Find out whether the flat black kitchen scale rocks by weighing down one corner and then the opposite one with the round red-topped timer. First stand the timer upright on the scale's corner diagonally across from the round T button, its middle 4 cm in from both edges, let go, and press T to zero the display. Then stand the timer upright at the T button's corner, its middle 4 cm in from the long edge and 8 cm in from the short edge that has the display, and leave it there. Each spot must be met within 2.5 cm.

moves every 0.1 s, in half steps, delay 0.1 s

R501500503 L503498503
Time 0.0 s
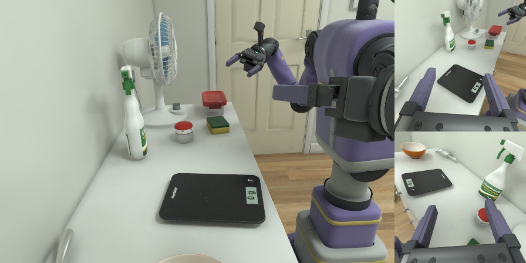C524 R531542459433522429426468559068e593577481 L531524333454516588589518543068e594550311

R489510503500506494500
R467526504501514485500
R454538506500520481500
R448546506500524479500
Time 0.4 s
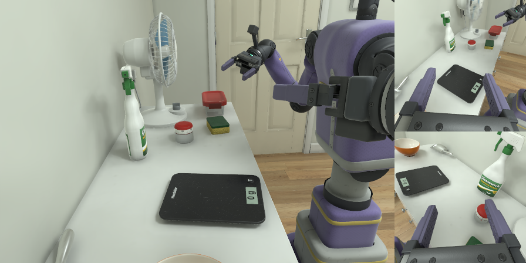C524 R526546459431527433428473564068e592577481 L531524333454516588589518543068e594550311

R448548506501526477500
R449546507501526477500
R449546507501526477500
R449548507501526477500
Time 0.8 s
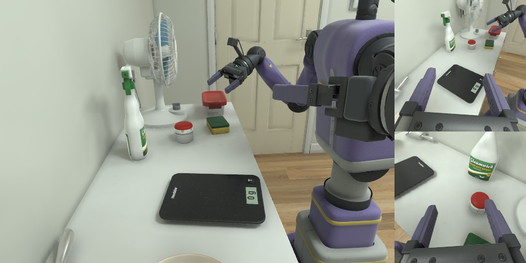C524 R514557460425540447438485577068e590577481 L531524333454516588589518543068e594550311

R449550507501526477500
R451550507501524477500
R454550506501524477500e459502485
R454550506501526477500
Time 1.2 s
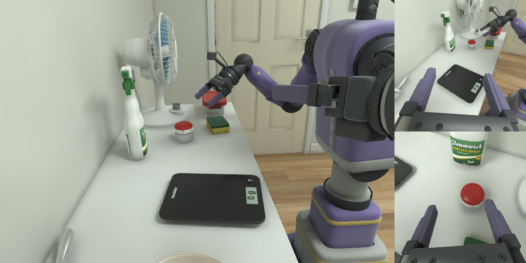C524 R502568461425554461451494587068e583577481 L531524333454516588589518543068e594550311

R460546506500524479500
R468538507502520482500
R480524504502512488500
hold
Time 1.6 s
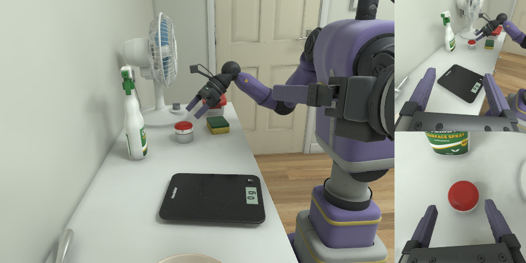C524 R494577462429565473465500594068e575577477 L531524333454516588589518543068e594550311

R501502503
hold
hold
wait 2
R503498503
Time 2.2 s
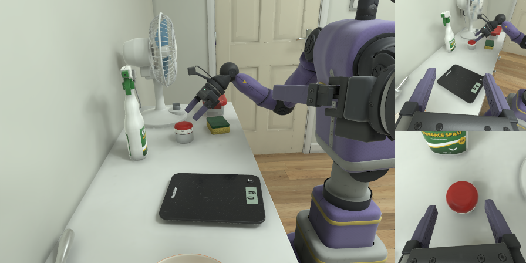C524 R493578462429566474466500594068e574577477 L531524333454516588589518543068e594550311

hold
R503498503
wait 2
R488528498500502500500
R473556493
R469564492
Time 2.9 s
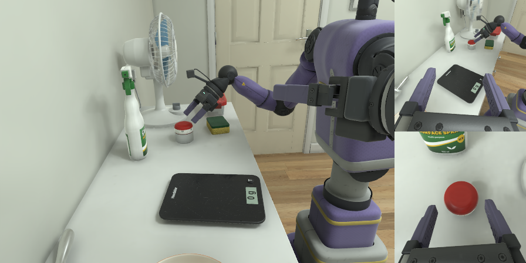C524 R491582462429566475466500594068e574577476 L532524333454516588589518543068e594550311

R473562493
R481548494
R489532496
R496516499
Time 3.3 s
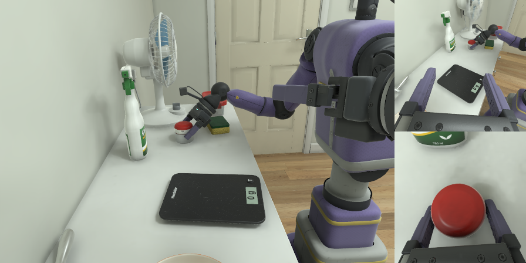C524 R486594460429566475466500594068e573579472 L531524333454516588589518543068e594550311

hold
hold
R502500501498500499460
R502500501498500499460
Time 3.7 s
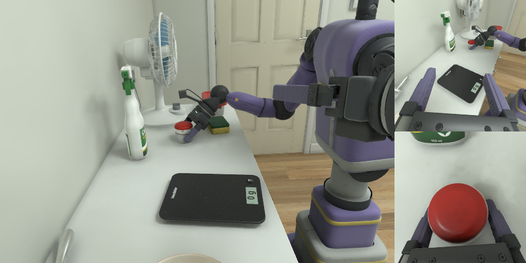C524 R485596460429566475467500594068e573579472 L531524333454516588589518543068e594550311

R501498503499500502460
R501498503499500502490
R501498503500500500490
R501498503500500500490
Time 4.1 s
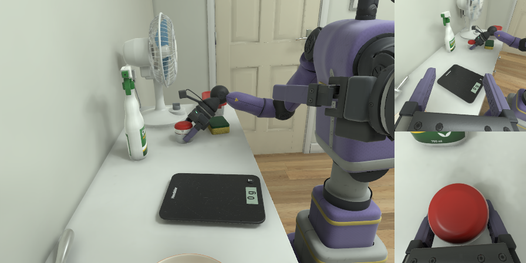C524 R485596460429565474466501594061e573579472 L531524333454516588589518543068e594550311

hold
R504498501
hold
hold
hold
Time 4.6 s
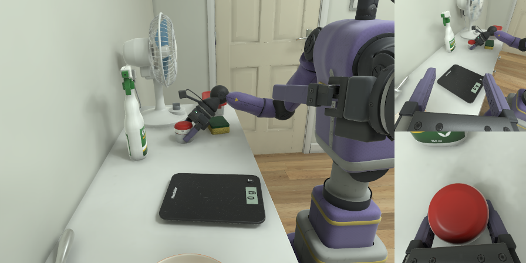C524 R485596460429565474466500594061e573579472 L531524333454516588589518543068e594550311

hold
R502464494e485498493
R502434480
R503440446500492500500
R502460415500484500500
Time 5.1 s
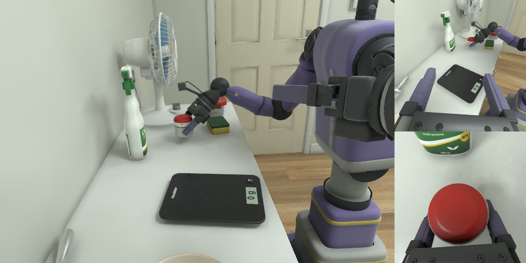C524 R485587456429566474466500594061e571579471 L531524333454516588589518543068e594550311

R501480399500480500500
R501492393499480502500
R503496394499480502500
R503498394498482499500e476500444
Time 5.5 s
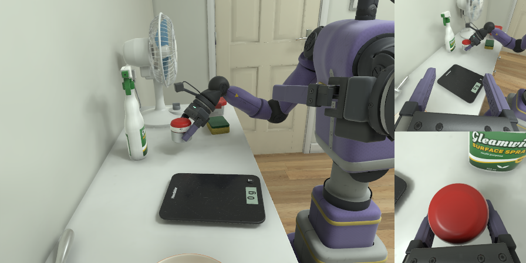C524 R484584433433566465453499588061e565579464 L531524333454516588589518543068e594550311

R503498394498482499500e475496440
R503498392499480502500e474492443
R503498392499480502500
R503496392500482500500e469480452
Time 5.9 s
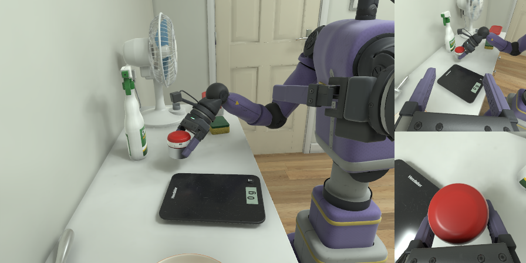C524 R484584409439566455441500580061e560578452 L531524333454516588589518543068e594550311

R503496392500482500500e464472461
R505498394498480499500e461466464
R505498394498480499500e460462462
R505500399499482502500e460456460
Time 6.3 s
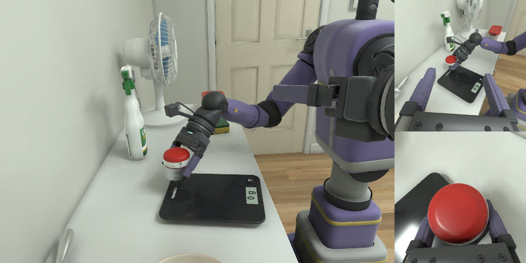C524 R484584384447566447430500571061e553573443 L531524333454516588589518543068e594550311

R504514417499486502500e469458467
R504530442498490499500e479468474
R505532472498494499500e491484482 L503498503
R504526495
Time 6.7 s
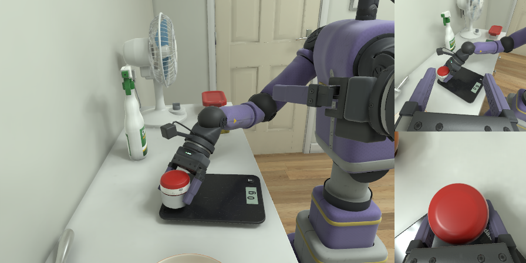C524 R484589368452566443423500564061e546565436 L531524333454516588589518543068e594550311

R503514503
hold
hold
R503500503500500500510
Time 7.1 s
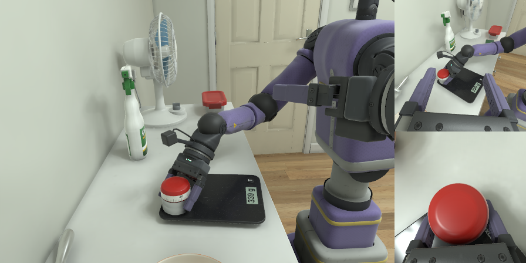C524 R484592367452566442423500564061e547565435 L531524333454516588589518543068e594550311

hold
hold
hold
hold
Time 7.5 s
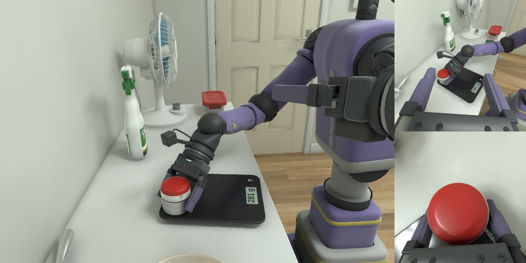C524 R484592367452566442423500564068e547565435 L531524333454516588589518543068e594550311

hold
hold
hold
hold
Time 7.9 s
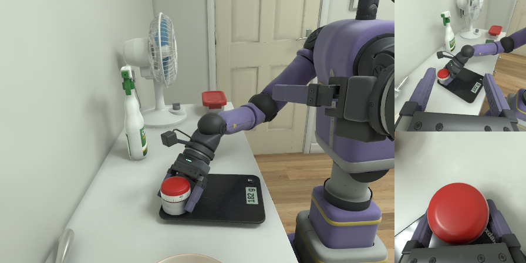C524 R484592367452566442423500564068e547565435 L531524333454516588589518543068e594550311

hold
R517472518
R531444535
R538430546
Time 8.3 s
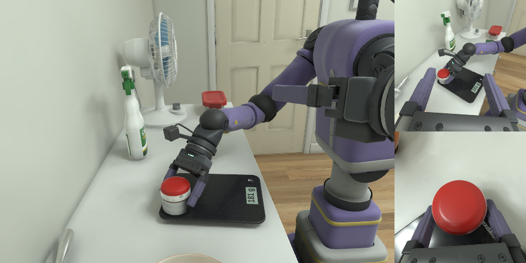C524 R486590369452566442423500564068e547566437 L531524333454516588589518543068e594550311

R548432547500498500500
R566460544503494499500
R582492539505490497460
R590518533505488497460
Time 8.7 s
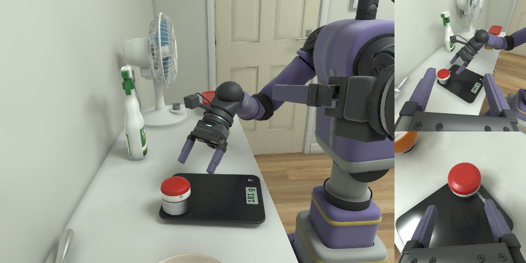C524 R499577379454566441421499562068e548569448 L531524333455516588589518543068e594550311

R594534528506488496460
R594538526506488496460
R591536525506486496460
R575530522504488495463
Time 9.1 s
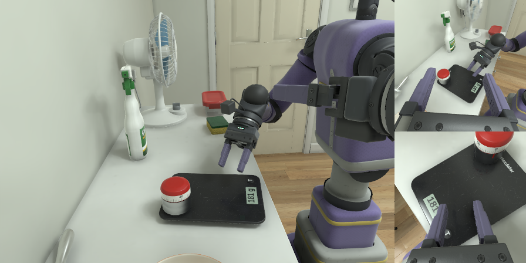C524 R519584385460570440416499554029e557576458 L531524333455516588589518543068e594550311

R554522515503492497500
R529512507
hold
hold
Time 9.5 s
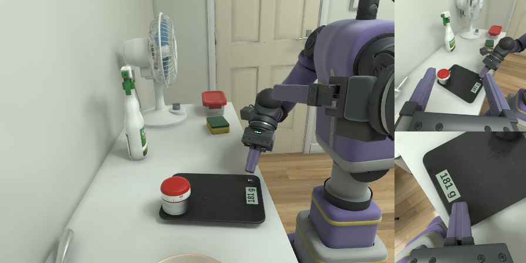C524 R528588388464571440414499550000e564578463 L531524333455516588589518543068e594550311

hold
R503498503
hold
R501508503
R501522504498500499500
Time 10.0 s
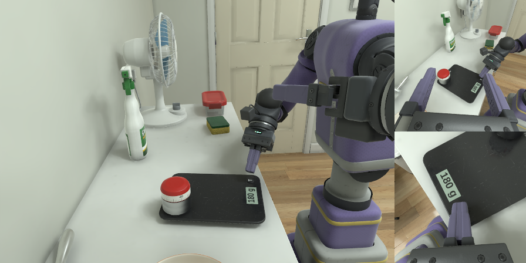C524 R528588388465572440414499550000e564578463 L531524333454516588589518543068e594550311

R501528504
R501526503
R501516503
R503506503
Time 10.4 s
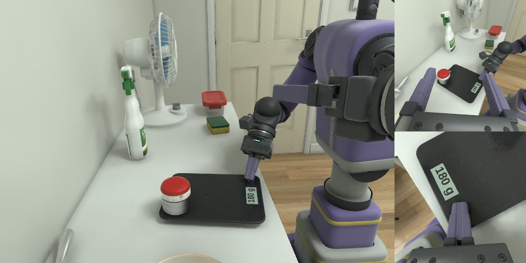C524 R528594388465571439414500550000e566579465 L531524333454516588589518543068e594550311

hold
hold
hold
R496470499
R483438494503500499540
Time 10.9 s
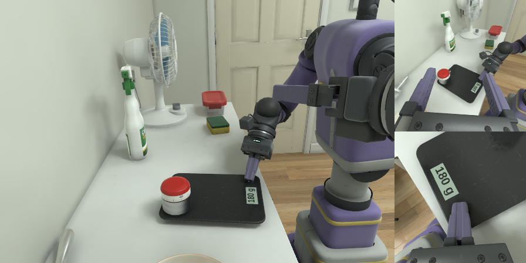C524 R528593388465571439414500550000e567579465 L531524333454516588589518543068e594550311

R455432483500506500540
R429440473497510503540
R416452469495512503540
R410462467495512503539
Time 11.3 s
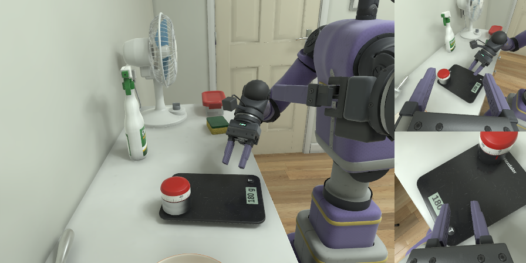C524 R515580383461570440416500554036e556575457 L531524333454516588589518543068e594550311

R405472467494512504500
R407480468494514504500
R426490476496512505500
R449496483
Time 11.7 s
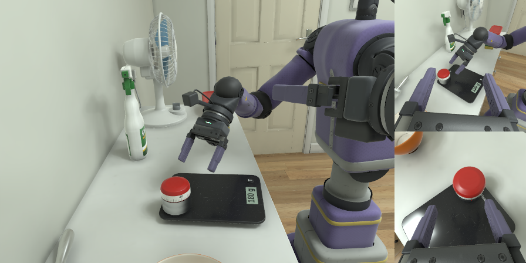C524 R497575376456568442421501561068e546566446 L531524333454516588589518543068e594550311

R473498491499504504500
hold
R501498504
hold
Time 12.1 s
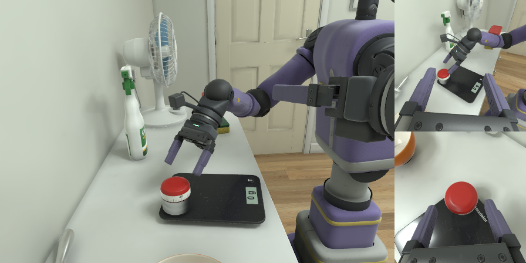C524 R489574373452567443423500564068e544563442 L531524333454516588589518543068e594550311

hold
hold
R502500501
hold
hold
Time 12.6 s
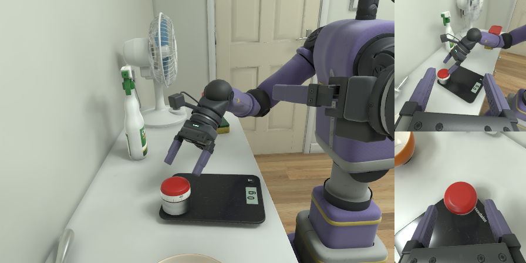C524 R489575373452567443423500564068e544563442 L531524333454516588589518543068e594550311

hold
R494526494498500499500
R487554483496500501500
R486560479
R487556481
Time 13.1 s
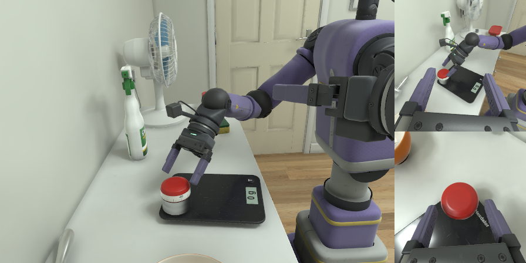C524 R487581371452566442423501564068e545564441 L531524333454516588589518543068e594550311

R490544486
R494530492
R499514497
hold
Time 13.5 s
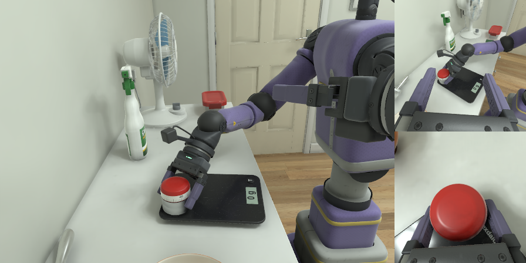C524 R484591367452565442423501564068e546564436 L531524333454516588589518543068e594550311

hold
R503498503500500500460
R503498503500500500460
R504498501500500500460
R504498501500500500490
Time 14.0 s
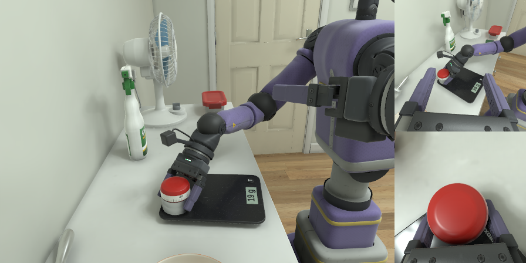C524 R484592367452566442423501564061e546564436 L531524333454516588589518543068e594550311

R503498503500500500490
R503498503500500500490
hold
hold
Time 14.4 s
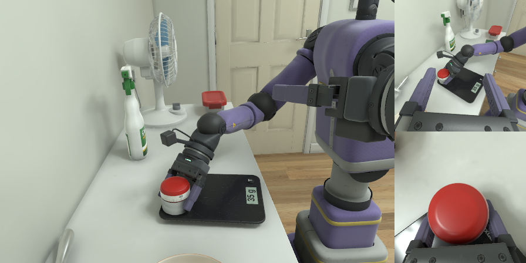C524 R484592367452566442423501564061e546564436 L531524333454516588589518543068e594550311

hold
hold
hold
hold
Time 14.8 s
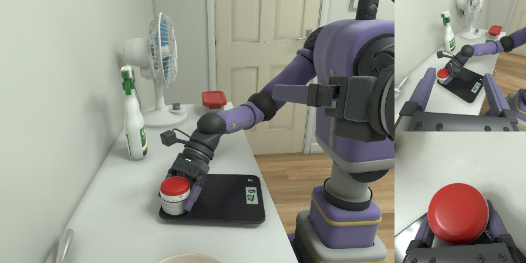C524 R484592367452566442423501564061e546564436 L531524333454516588589518543068e594550311

R503496503
hold
hold
R520470511
